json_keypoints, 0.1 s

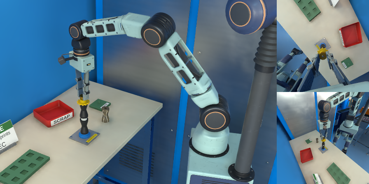R 561 -148 1070, 0 0 -100, 78 -63 0, 27. Base. Camera 133 1187 1865, 13 -86 -49, -99 -17 4
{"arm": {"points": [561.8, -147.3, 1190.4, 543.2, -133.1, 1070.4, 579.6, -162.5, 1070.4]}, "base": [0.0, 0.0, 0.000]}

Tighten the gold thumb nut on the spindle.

{"arm": {"points": [561.7, -147.4, 1190.4, 537.2, -128.4, 1070.4, 585.4, -167.4, 1070.4]}, "base": [0.0, -0.1, 0.000]}
